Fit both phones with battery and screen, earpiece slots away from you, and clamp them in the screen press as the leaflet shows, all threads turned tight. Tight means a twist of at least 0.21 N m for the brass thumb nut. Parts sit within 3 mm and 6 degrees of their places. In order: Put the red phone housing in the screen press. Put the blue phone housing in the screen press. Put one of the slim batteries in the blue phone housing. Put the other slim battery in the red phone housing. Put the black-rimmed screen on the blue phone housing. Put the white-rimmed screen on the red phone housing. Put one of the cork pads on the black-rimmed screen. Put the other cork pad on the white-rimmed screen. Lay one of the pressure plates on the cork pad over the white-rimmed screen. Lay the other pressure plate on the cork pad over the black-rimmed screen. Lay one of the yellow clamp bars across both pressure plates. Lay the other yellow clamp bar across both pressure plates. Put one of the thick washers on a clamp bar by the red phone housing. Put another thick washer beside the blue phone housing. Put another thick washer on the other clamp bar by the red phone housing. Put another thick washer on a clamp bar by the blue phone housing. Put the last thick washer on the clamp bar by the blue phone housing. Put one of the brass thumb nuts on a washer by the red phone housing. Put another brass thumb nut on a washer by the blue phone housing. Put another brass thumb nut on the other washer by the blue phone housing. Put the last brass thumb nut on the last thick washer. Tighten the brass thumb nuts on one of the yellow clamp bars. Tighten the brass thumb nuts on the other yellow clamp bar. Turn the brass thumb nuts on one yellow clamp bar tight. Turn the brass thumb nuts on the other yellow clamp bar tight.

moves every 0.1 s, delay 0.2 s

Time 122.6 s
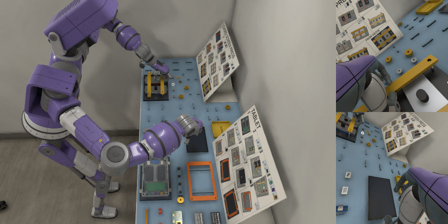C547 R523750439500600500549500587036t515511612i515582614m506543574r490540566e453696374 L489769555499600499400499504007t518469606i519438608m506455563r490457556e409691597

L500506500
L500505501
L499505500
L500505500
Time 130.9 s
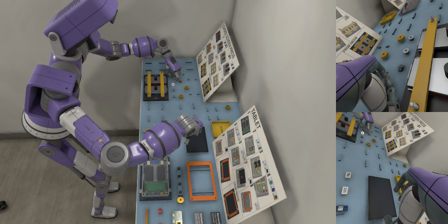C547 R523750439500600500549500587036t515511612i515582614m506543574r490540566e453696374 L505780575500600500427500568005t517469606i519442607m507457573r490459565e420728573

L499489500r500499498
L495478501m500500498
L487470502
L474473505
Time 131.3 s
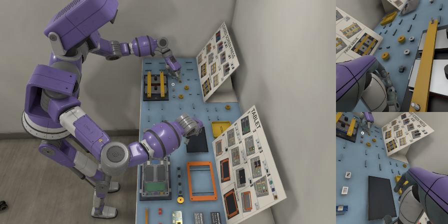C547 R523750439500600500549500587036t515511612i515582614m506543574r490540566e453696374 L505777575500600500427500568004t517468607i518441608m507457569r490459561e419727574

L463482507e463500512
L464492506
L473496504t500498498i501504498r500500499
L486498502t500497498i501505498m500499499r500500498
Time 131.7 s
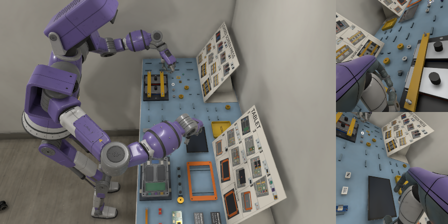C547 R523750439500600500549500587036t515511612i515582614m506543574r490540566e453697374 L494767577500600500427500568004t517468607i518441609m507457568r490459561e406727579

L495500501t500498498m500499498
Li500504498m500500499
hold
Lm500500501r500500501
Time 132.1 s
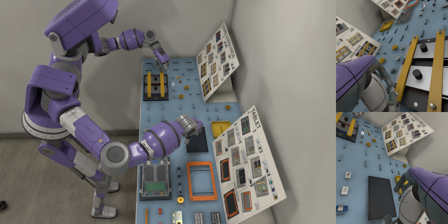C547 R523750439500600500549500587036t515511612i515582614m506543574r490540566e453696374 L489767578500600500427500568005t517468607i518442608m507456567r490459559e403726580

L500501500501499501500
L500501500501499502500
L500501500501500502500
L500501500501500503500
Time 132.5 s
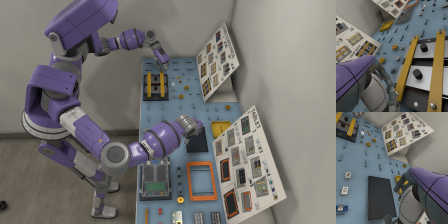C547 R523750439500600500549500587036t515511612i515582614m506543574r490540566e453696374 L489767578499600500426499568005t517468607i518441608m507456568r490459560e403726580

L500501499501500503500
L501501499501500503500
L501501500501500502500
L500501500501500502500
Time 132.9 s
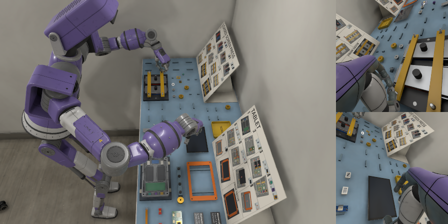C547 R523750439500600500549500587036t515511612i515582614m506543574r490540566e453696374 L488767578495600502427495568005t517468607i518441608m507456568r490459560e405726580

L500501499501500503500
L500501499501500503500
L501502500501500502500
L500504500
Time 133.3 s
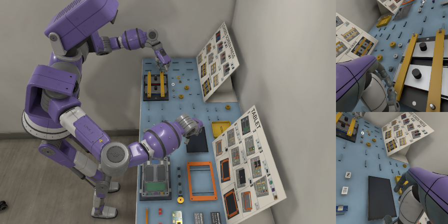C547 R523750439500600500549500587036t515511612i515582614m506543574r490540566e453696374 L488768577491600503427492568005t517468607i518441608m507456568r490459560e406725580

L500505500
L500506500
L500506500
L500506500
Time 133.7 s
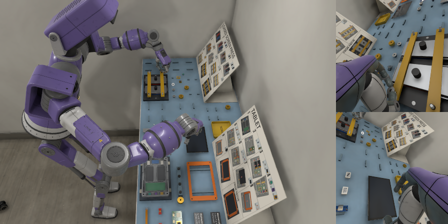C547 R523750439500600500549500587036t515511612i515582614m506543574r490540566e453696374 L488769578490599504427490568005t518468607i518441608m507456568r490459560e407725580

L500506500
L500505500
L500503500
hold
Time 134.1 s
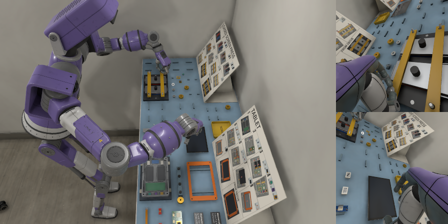C547 R523750439500600500549500587036t515511612i515582614m506543574r490540566e453696374 L488772578490599504427490568005t518468607i518441608m507456568r490459560e406726579

L500501500
L500501500500500501500
hold
hold
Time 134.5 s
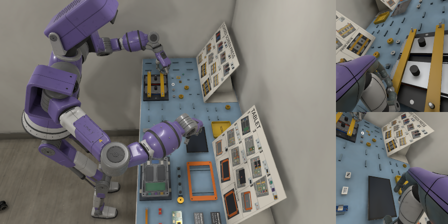C547 R523750439500600500549500587036t515511612i515582614m506543574r490540566e453696374 L488772578490599504427490568005t518468607i518442608m507456568r490459560e407726579

Lt499499499i500503499
Lt500500499i500501500
Lt500501500i500499500
Lt500501500i500498500
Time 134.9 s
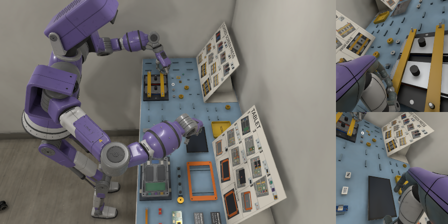C547 R523750439500600500549500587036t515511612i515582614m506543574r490540566e453696374 L488772577490599504427490568005t517469607i518442608m507456568r490459560e407726579

Lt500502500i500497500
Lt500503500i499497500
Li499496501
Lt500501500i499496501
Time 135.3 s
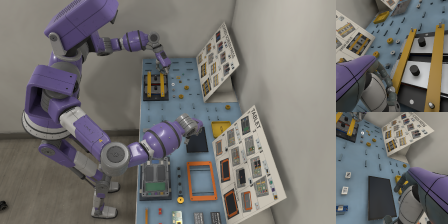C547 R523750439500600500549500587036t515511612i515582614m506543574r490540566e453696374 L488772578490599504427490568007t517470607i518440607m507456568r490459560e407726579

L500498499t500501500i499494501
L501487498t500502500i499491501m500501503r500501503
L504475493500501499500i499494500m500501505r500501504
L515476476499503497500i500499500m500500505r500501504
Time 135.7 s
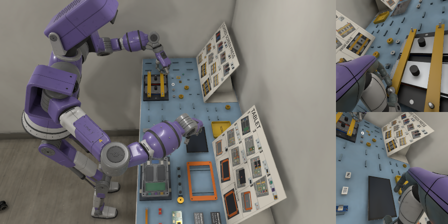C547 R523750439500600500549500587036t515511612i515582614m506543574r490540566e453696374 L488771577489599504427490568012t517473607i517435608m507456568r490459560e407726580

L525487457498506496500r500500503
L531495445498507495500r500500502
L531500446498507495500m500500501
L526509453498506495500
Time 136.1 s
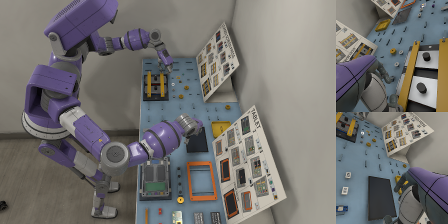C547 R523750439500600500549500587036t515511612i515582614m506543574r490540566e453696374 L495764565494600503431494572015t518474607i517432608m507456573r490460565e414727577

L519517466498504496500
L511521480499503498500
L505519491
L501512499
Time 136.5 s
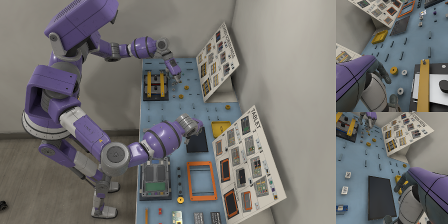C547 R523750439500600500549500587036t515511612i515582614m506543574r490540566e453696374 L505768548499600501436499577015t518474607i517432608m507456574r490460566e421731569

hold
hold
hold
L500509500499499499500
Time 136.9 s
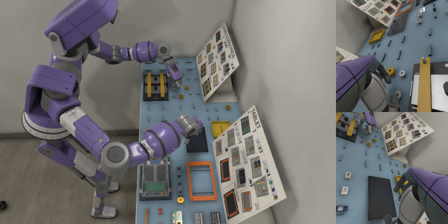C547 R523750439500600500549500587036t515511612i515582614m506543574r490540566e453696374 L506772547500600501437499577015t518474607i517432608m507456574r490460566e421732568

L501517500
L500520500
L501515500
L500510500
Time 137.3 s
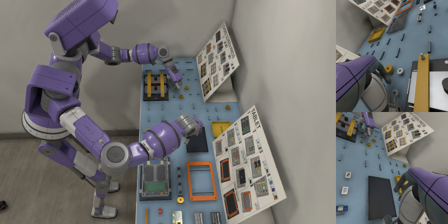C547 R523750439500600500549500587036t515511612i515582614m506543574r490540566e453696374 L506777547500600500436500577015t518474607i517432608m507456574r490460566e420733567

Lt500497500i500503500
Lt500495500i501505500
Li501505500
L500501500i501505500
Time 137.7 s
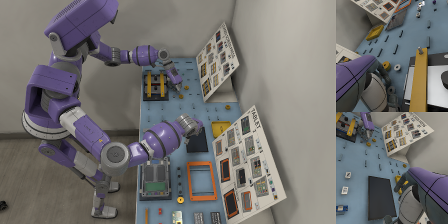C547 R523750439500600500549500587036t515511612i515582614m506543574r490540566e453696374 L506780547500600500436500577011t517472607i517435608m507456574r490460566e420734566

Li500505500
Lt500498500i500505500
Lt500497499i500501499
Lt500500498i500502498
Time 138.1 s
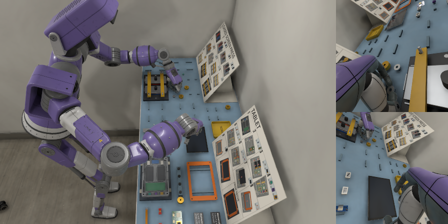C547 R523750439500600500549500587036t515511612i515582614m506543574r490540566e453696374 L506780547500600500436500577006t517469607i518440609m507456574r490460566e420734566

L500500500t500499498m500500497r500500497
L500499500i501504499
L500495500m500500497r500500497
L500489500t500498500m500500497r500500497
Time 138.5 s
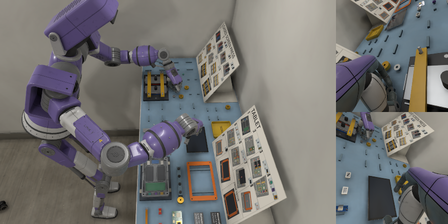C547 R523750439500600500549500587036t515511612i515582614m506543574r490540566e453696374 L506780547500600500436500577005t517468605i518441607m507456572r490460564e420734566

L499477500i500503499m500500497
L495468497t500497499m500500497r500499498
L478468489500498500500i500504499m500500497r500499498e482500507
L459476479500495500500i501504498
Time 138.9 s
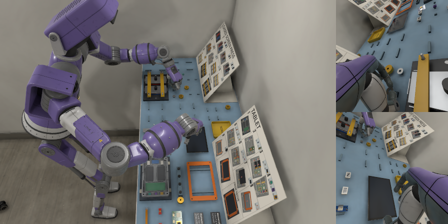C547 R523750439500600500549500587036t515511612i515582614m506543574r490540566e453696374 L505772547501600500436500577003t517467606i518442608m507456568r490459561e420732569

L445487472500494501500t501497499i501505498r500499498
L443496471500494501500m500499499
L448500473499495501500t500497498m500499499
L457502478499496501500r500500499e459506494
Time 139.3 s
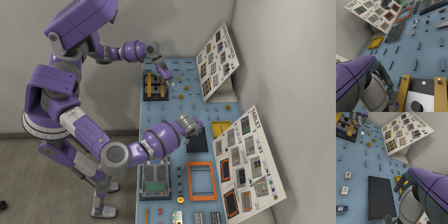C547 R523750439500600500549500587036t515511612i515582614m506543574r490540566e453696374 L486765537500600501431500572002t518467607i519443608m507456566r490458558e402735571

L468504484500497501500
L478506489500497501500
L489504494
hold
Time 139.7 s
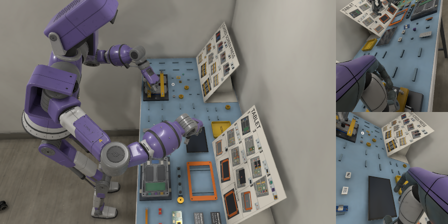C547 R523750439500600500549500587036t515511612i515582614m506543574r490540566e453696374 L472766530500600500427500568003t518467607i519443608m507455565r490458557e388736569

hold
hold
hold
L500501500
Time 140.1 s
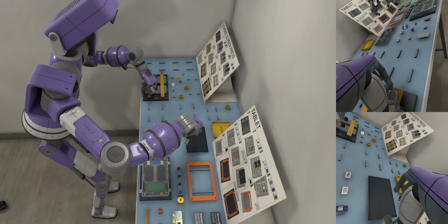C547 R523750439500600500549500587036t515511612i515582614m506543574r490540566e453696374 L471767529500600500427500568003t518467607i519443608m507455565r490458557e387737568

L500501500501500500500
L500501499502500500500
L500501499503500500500
L500501499503500500500
L500501499503500500500
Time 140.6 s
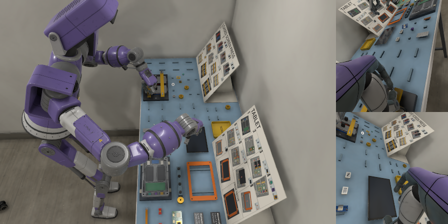C547 R523750439500600500549500587036t515511612i515582614m506543574r490540566e453696374 L471767529500600502427498568003t518467607i519443608m507455565r490458557e388737568

L500501499503500500500
L500502499503500500500
L500502499503500500500
L499501499503500500500
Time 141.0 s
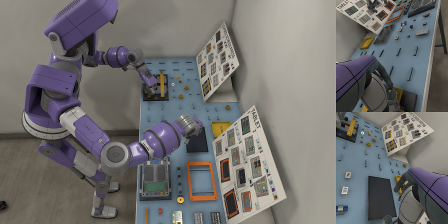C547 R523750439500600500549500587036t515511612i515582614m506543574r490540566e453696374 L471767529500600506427496568003t518467607i519443608m507455565r490458557e389737568

L500501499503500500500
L500501499503500500500
L500501499503500501500
L500502499
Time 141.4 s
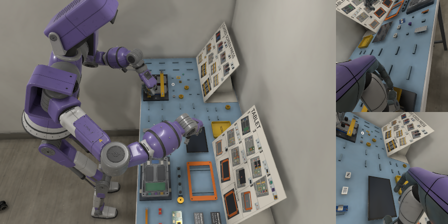C547 R523750439500600500549500587036t515511612i515582614m506543574r490540566e453696374 L471768529500599510427493568003t518467607i519443608m507455565r490458557e389737568

L500503499502500500500
L500505499
L499505499
L500500500
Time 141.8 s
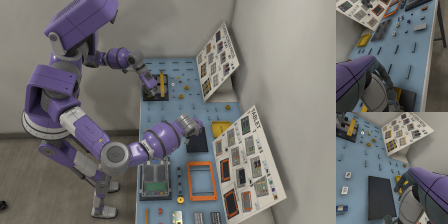C547 R523750439500600500549500587036t515511612i515582614m506543574r490540566e453696374 L471769528499599514427490567002t518467607i519443608m507455565r490458557e390737567

hold
Lt500497500i500502500m500500499
Lt500498500i500502500
Lt500498500
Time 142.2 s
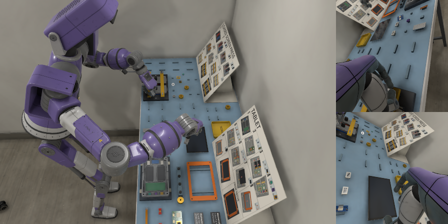C547 R523750439500600500549500587036t515511612i515582614m506543574r490540566e453696374 L471769528499599514427490567000t518464605i519447606m507455565r490458557e390737568

Lt500498500i500502500
Li500502500
Lt500498500
L502491503499500500500t500501500i500499500m500500501r500500501
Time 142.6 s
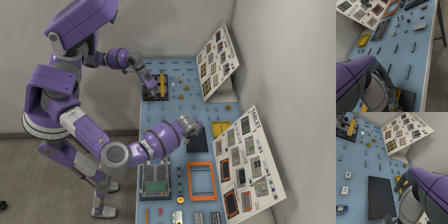C547 R523750439500600500549500587036t515511612i515582614m506543574r490540566e453696374 L471769528499599514427490567000t518462605i519449607m507455564r490458557e390737568

L505479507498500500500t500506502i499492501m500501505r500501504
L512476516495501500500t500510501i498485501m500503506r500502507
L520480525492501500500t500511502i498486501m499501507r500502507
L521487526491500500500m499500506
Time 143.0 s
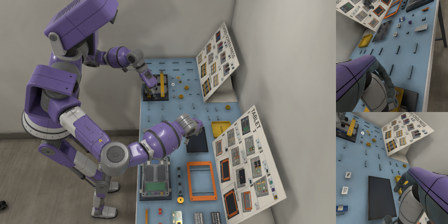C547 R523750439500600500549500587036t515511612i515582614m506543574r490540566e453696374 L472764530499599512427491568000t518465606i519444607m507456567r490459560e393735570

L517491521492500499500t500503500r500500502
L509495512m500499502
hold
hold
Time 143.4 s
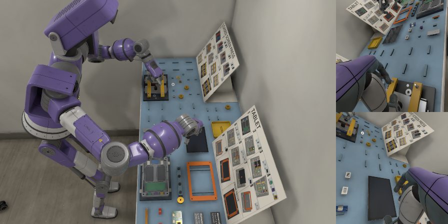C547 R523750439500600500549500587036t515511612i515582614m506543574r490540566e453696374 L480759539500600500427500569014t518474607i517433608m506457574r490460566e397733574

L500500500
Lt499501500i500499500
L501501497499504502500t499507501i499494500
L501502492498510504500t498512502i498489501
L502502485497517507500t497515509i498485509
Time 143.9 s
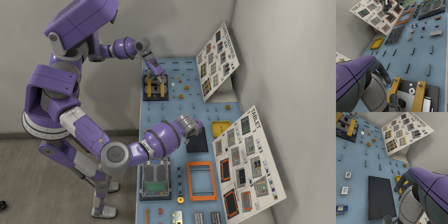C547 R523750439500600500549500587036t515511612i515582614m506543574r490540566e453696374 L480758539500600500427500569015t517474607i517432608m506456574r490460566e397732574

L502503481496522509500t498514514i499483517e533498497
L502503478495526510500t500514514i500489514e539499493
L502503477495527510500t501510508e540499489
L502503477495526510500t502505503i500497501
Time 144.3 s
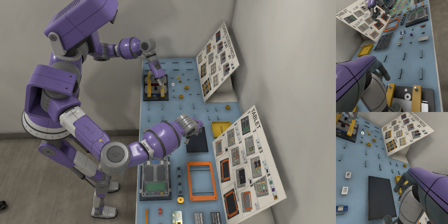C547 R523750439500600500549500587036t515511612i515582614m506543574r490540566e453696374 L481760533489599497447497585043t515492619i515411622m506456574r490460566e409732573

L502503479496524509500t501502501
L501504482496521509500t499501500
L501505486497517508500e527493492
L500511490498511507500e518494496
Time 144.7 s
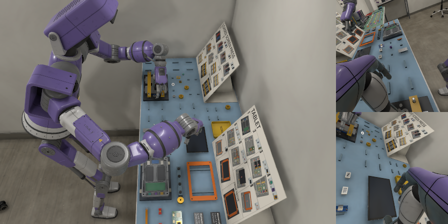C547 R523750439500600500549500587036t515511612i515582614m506543574r490540566e453696374 L481761524475597497482498598053t516499625i515407625m506456574r490460566e425731567

L499517494499506506500
L499519497499503505500
L499518499499501504500
L499513500
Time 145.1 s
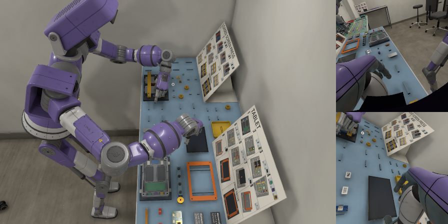C547 R523750439500600500549500587036t515511612i515582614m506543574r490540566e453696374 L480766521465594499496500600053t515500624i515407625m506456574r490460566e430730565

hold
hold
hold
L500504500
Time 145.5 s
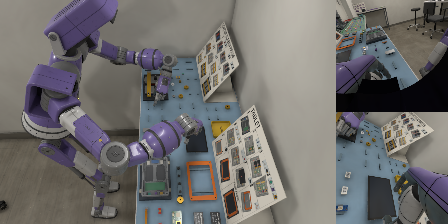C547 R523750439500600500549500587036t515511612i515582614m506543574r490540566e453696374 L480770520462593498496500600053t515500624i515407625m506456574r490460566e430731564

L500508500
L500509499
L500507499
hold
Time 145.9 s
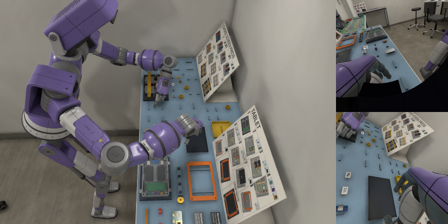C547 R523750439500600500549500587036t515511612i515582614m506543574r490540566e453696374 L480772520462593498496500600053t515500624i515407625m506456574r490460566e430731563

hold
hold
L499501499500500501500
L498501498t500499500
L498501495500500500500
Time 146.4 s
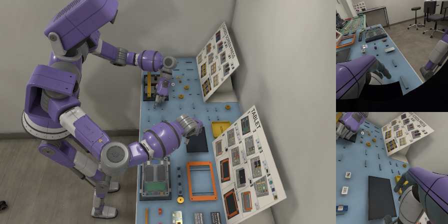C547 R523750439500600500549500587036t515511612i515582614m506543574r490540566e453696374 L480773520462593499496500600054t515500624i515407625m506456574r490460566e430731563

L498501493
L499501492t499498501
L499501491
L499501491t499497501
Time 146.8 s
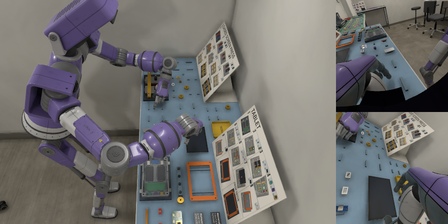C547 R523750439500600500549500587036t515511612i515582614m506543574r490540566e453696374 L479773518462593499496499600054t516501624i515407625m506456574r490460566e430732562

L499501491t499496500
Lt499495500
hold
hold
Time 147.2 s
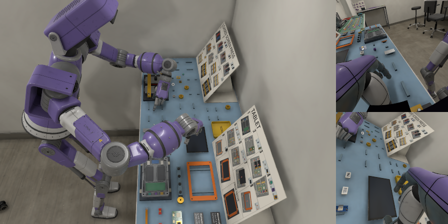C547 R523750439500600500549500587036t515511612i515582614m506543574r490540566e453696374 L479773515462593500496499600055t516502624i515407625m506456574r490460566e430733561

Lt498496500
hold
hold
L500498500499500499500t498498501
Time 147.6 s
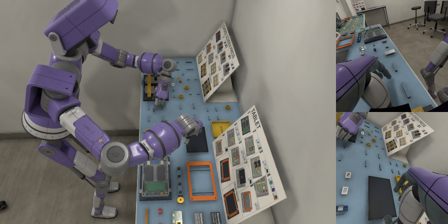C547 R523750439500600500549500587036t515511612i515582614m506543574r490540566e453696374 L479773515462593499496499600052t516499624i515407625m506456574r490460566e430733561

L499495501498501497500
L498495506499500492500t499500500
L497497511500500487500t501502499
L496499513500500484500
